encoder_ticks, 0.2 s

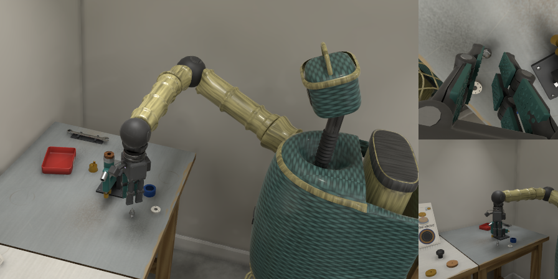R joints 106 27 88 115 -75 -89 -131, 583 55 89, 0 -1 -100, 64 -77 1, 23. Torso joints 483. Camera 244 1119 1033, 10 -84 -54, -97 -20 13
3251,2351,3054,3361,1194,1032,557,23,483

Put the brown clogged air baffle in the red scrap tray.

3287,2353,3078,3332,1240,1000,583,46,484
